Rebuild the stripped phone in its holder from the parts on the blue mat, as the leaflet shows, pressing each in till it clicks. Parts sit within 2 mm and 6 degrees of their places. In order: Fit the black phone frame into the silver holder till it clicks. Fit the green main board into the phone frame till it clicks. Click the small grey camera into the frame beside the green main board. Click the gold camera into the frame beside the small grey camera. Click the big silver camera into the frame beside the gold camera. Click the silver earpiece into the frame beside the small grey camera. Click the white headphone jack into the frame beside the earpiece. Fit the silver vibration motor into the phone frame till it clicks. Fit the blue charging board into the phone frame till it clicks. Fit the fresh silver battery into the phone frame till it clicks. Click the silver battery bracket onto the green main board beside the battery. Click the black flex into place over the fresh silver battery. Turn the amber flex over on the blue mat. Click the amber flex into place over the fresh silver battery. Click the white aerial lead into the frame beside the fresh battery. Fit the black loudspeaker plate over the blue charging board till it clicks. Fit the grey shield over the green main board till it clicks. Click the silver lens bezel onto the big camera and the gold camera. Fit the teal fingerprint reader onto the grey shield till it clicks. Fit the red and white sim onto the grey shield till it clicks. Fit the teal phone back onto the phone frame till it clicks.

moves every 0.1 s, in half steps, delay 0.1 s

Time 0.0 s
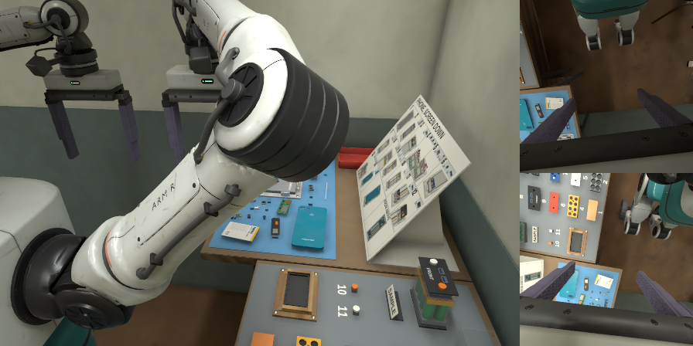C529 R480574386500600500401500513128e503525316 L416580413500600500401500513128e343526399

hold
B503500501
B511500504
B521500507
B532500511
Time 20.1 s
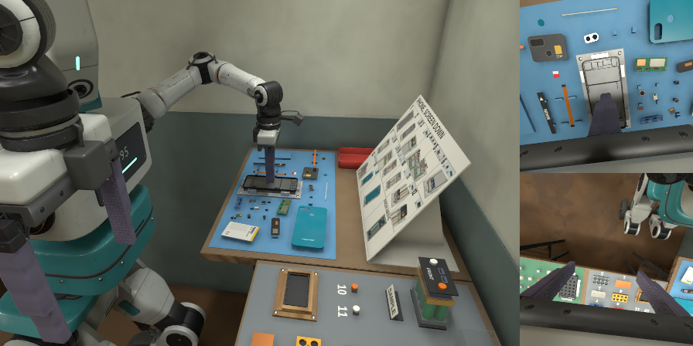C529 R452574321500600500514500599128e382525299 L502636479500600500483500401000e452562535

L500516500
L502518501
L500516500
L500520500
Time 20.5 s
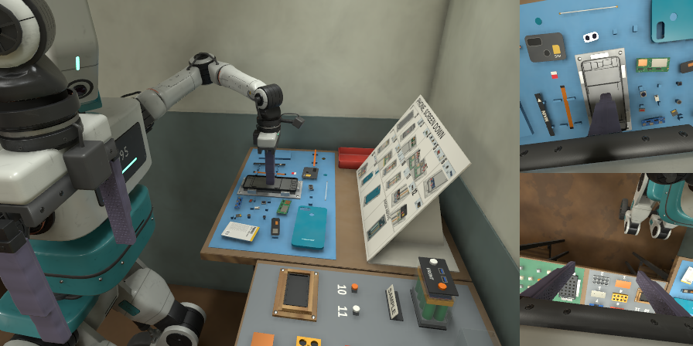C529 R452574321500600500514500599128e382525299 L502638479500600500483500401000e452563535

L499526502
L499532502
L499536502
L499538502
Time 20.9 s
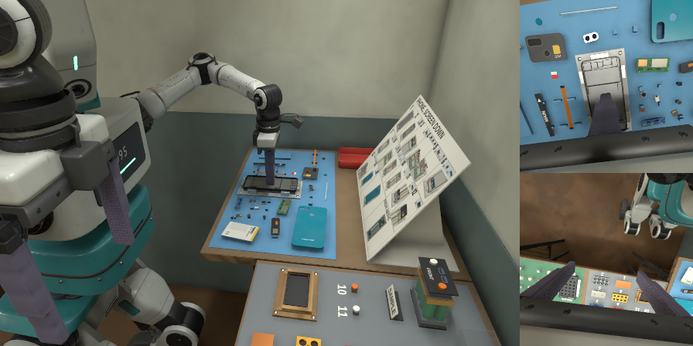C529 R451574321500600500514500599128e382525299 L502638479501600500484500401000e452563535

hold
hold
L499508502
L500486500499498502540
L504478491500484500540
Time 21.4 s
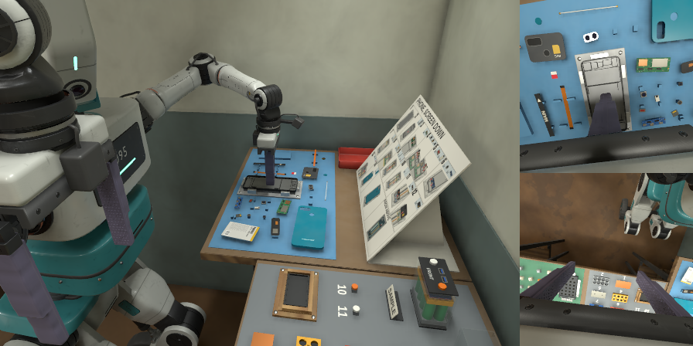C529 R452574321500600500514500599128e382525299 L502638479500600500484500401000e452563535

L509482477501466498540e516478484
L514490463500446500540e530474472
L517494453500428500520e535476469
L519496447500420500500e537474462
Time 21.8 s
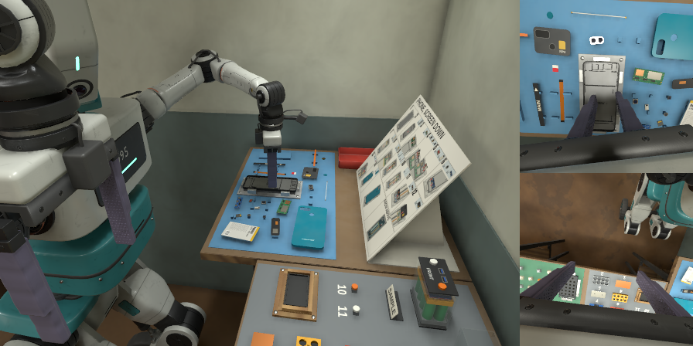C529 R452574321500600500514500599128e382525299 L504635475500600500509500400046e455560532

L519500447500420500500e536474460
L519502447498420499500e534478460
L517504448498420499500
L518508451500424500500
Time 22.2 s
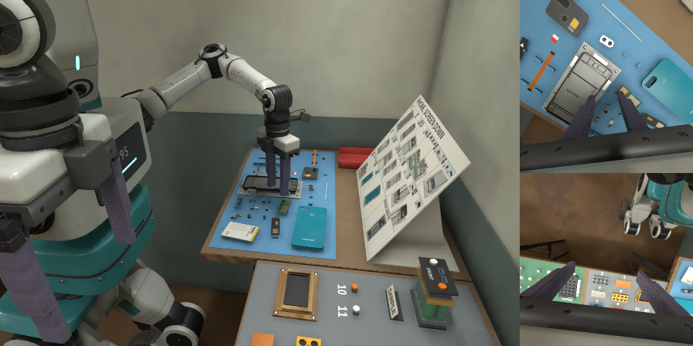C529 R452574321500600500514500599128e382525299 L508634463500600500564500423048e464554522

L516508454500432500500
L512508467498448499500
L508506479498466499500
L504502491500484500500
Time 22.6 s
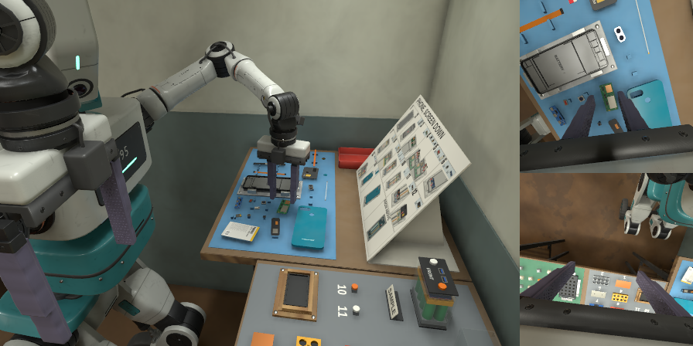C529 R452574321500600500514500599128e382525299 L511636453500600500594500467048e470552513

L500500497500496500500
hold
hold
L500512500500500500500
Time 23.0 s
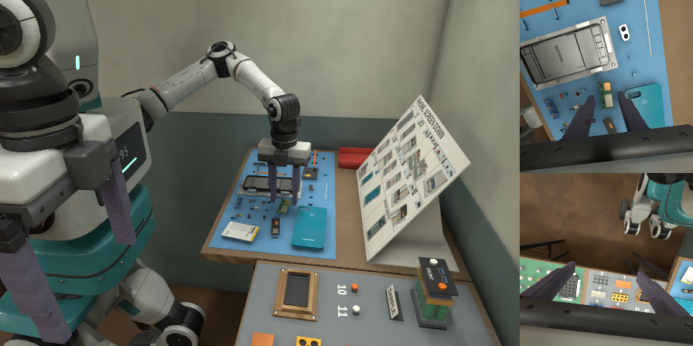C529 R452574321500600500514500599128e382525299 L511636452500600500596500471048e470552513

L500522500
L500520500
L500512500
hold
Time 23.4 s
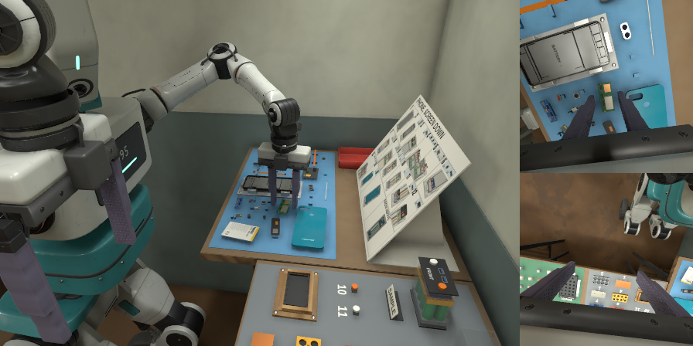C529 R452574321500600500514500599128e382525299 L511639452500600500596500471048e471553513

hold
L500502500500500500478
hold
hold
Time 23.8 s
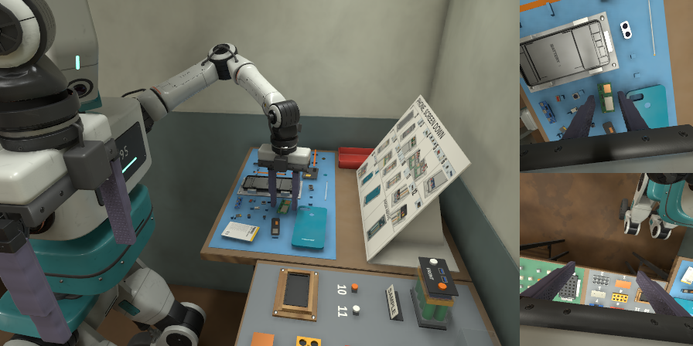C529 R452574321500600500514500599128e382525299 L511640452500600500596500471048e471553513

hold
hold
hold
hold
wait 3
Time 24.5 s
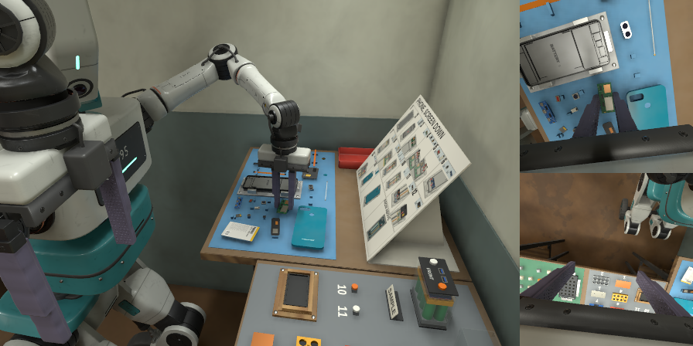C529 R452574321500600500514500599128e382525299 L511640452500600500596500471027e471553513

L500498500
L500490500
L500480503500498500500
L500480517500496500500
L503482537500496500500e479494522
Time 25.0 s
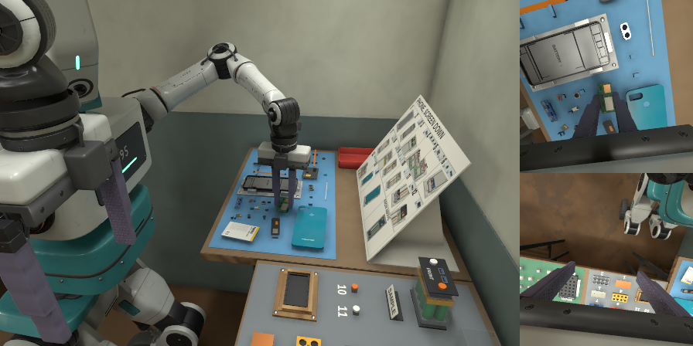C529 R452574321500600500514500599128e382525299 L511638452500600500596500471027e471553513

L506488561500492500500e470498535
L507492576500488500500e464512546
L506498581500490500500e465530551
L505502575500490500500e468532544
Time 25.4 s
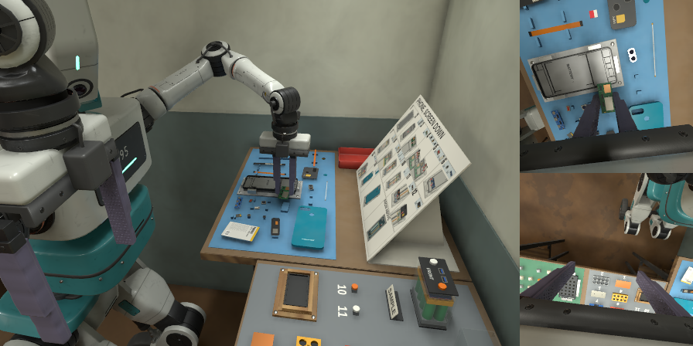C529 R452574321500600500514500599128e382525299 L513635467500600499598500478027e463555524

L504504557502492501500e477520528
L503502534502496501500
L503502517
hold
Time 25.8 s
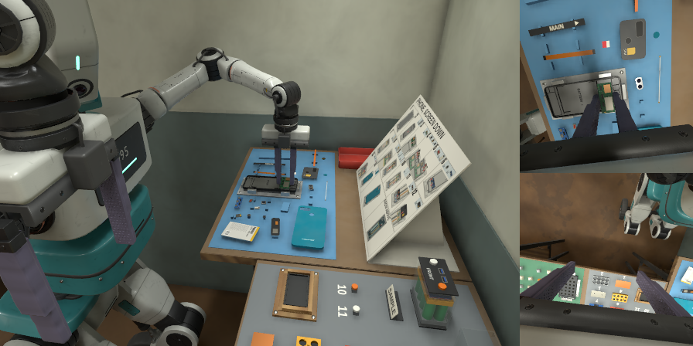C529 R452574321500600500514500599128e382525299 L514636477500600499599500483027e459558528

L500500500501500498500
hold
hold
L500506500
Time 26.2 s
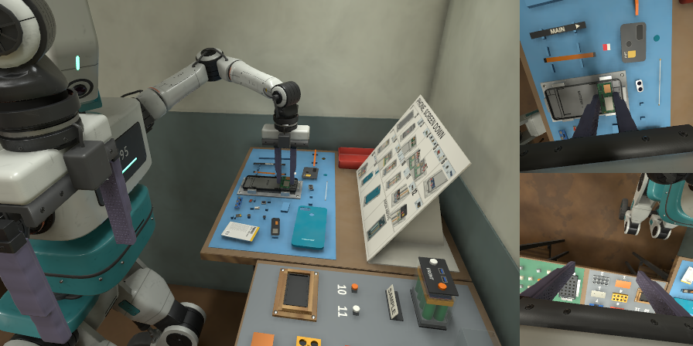C529 R452574321500600500514500599128e382525299 L514636478500600500599500483027e459558528

L501510498500500500505
L500508500
hold
hold
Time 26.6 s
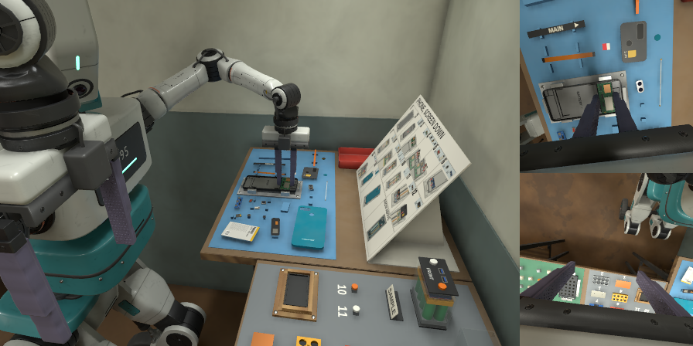C529 R452574321500600500514500599128e382525299 L514637478500600500599500483027e459559528

hold
L500496500
L500492500500500500468
hold
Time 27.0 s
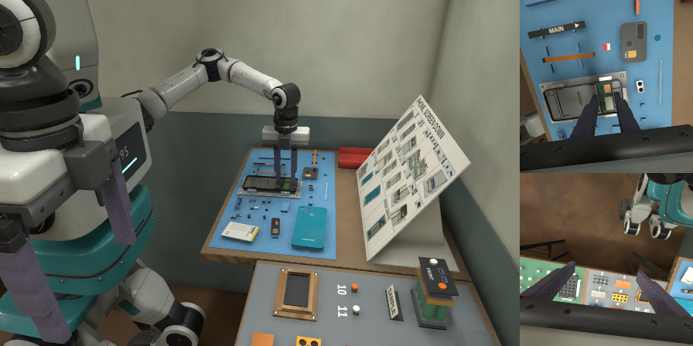C529 R452574321500600500514500599128e382525299 L514637478500600500599500483032e459559528

hold
hold
hold
hold
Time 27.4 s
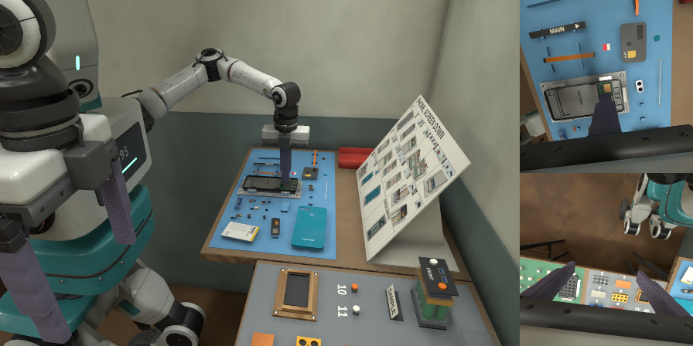C529 R452574321500600500514500599128e382525299 L514636478500600500599500483000e459559528

hold
L500506500
L500514500
L500518500
L500522500
L500528500
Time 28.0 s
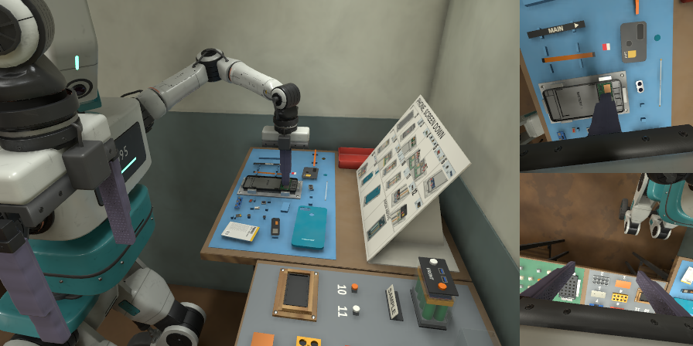C529 R451574321500600500514500599128e382525299 L514637478501600500599499483000e459559528

L500532500
L500534500
hold
hold
L500512500
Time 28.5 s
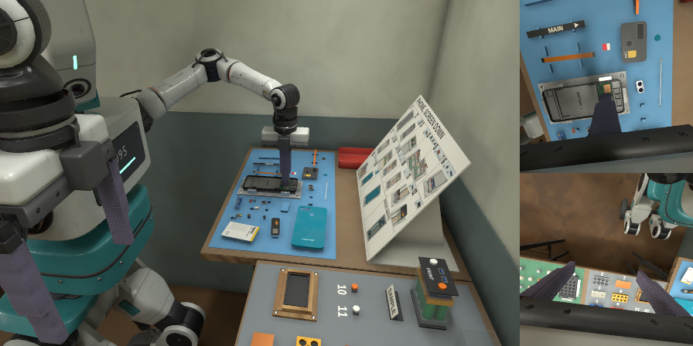C529 R451574321500600500514500599128e382525299 L514637478501600500599499483000e459559528

L498492499499502502528
L494486488499514502500
L487486473500530500500
L482490457500550500500
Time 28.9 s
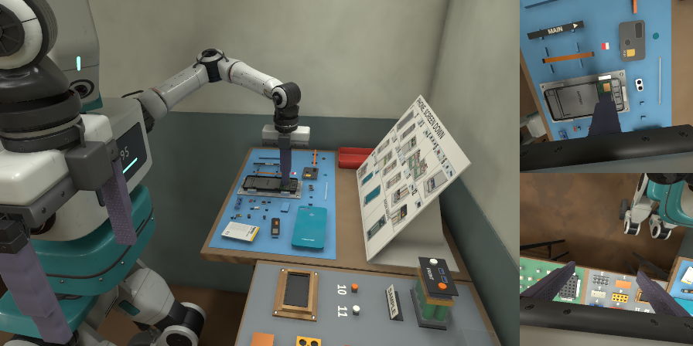C529 R452574321500600500514500599128e382525299 L513636477500600500598500479000e459559528

L479490448500566500500e514486483
L475492442500572500500e517486480
L474494440498574499500e518490478
L474500440500574500500e520490475
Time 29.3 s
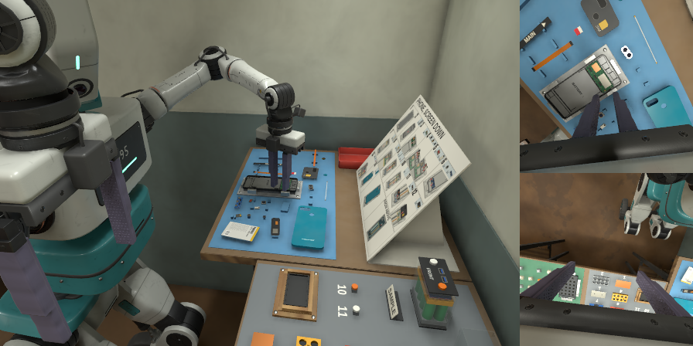C529 R452574321500600500514500599128e382525299 L508634466500600500578500437028e462556525

L473502441500574500500
L473504441499574502500
L475506442499572502500
L475508445500568500500
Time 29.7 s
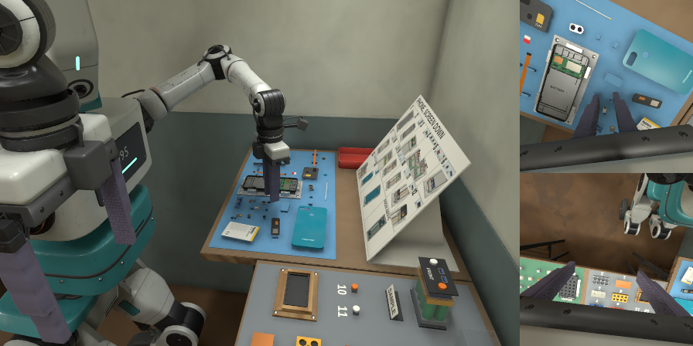C529 R452574321500600500514500599128e382525299 L502634453500600500531500405028e467555518

L477508449498562499500
L484508461499548502500
L490506476499530502500
L495504489500514500500
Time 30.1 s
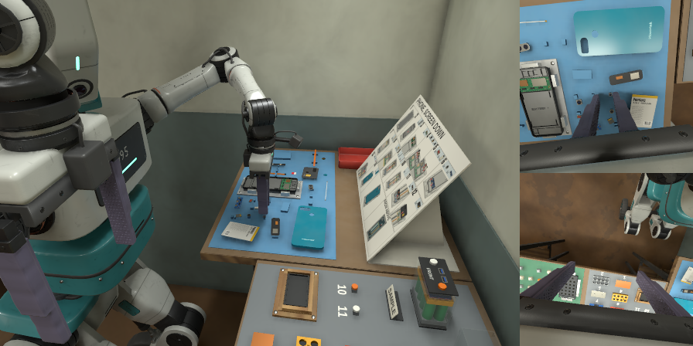C529 R452574321500600500514500599128e382525299 L497636442500600500485500401028e472556512

hold
hold
hold
L500510500e499498502
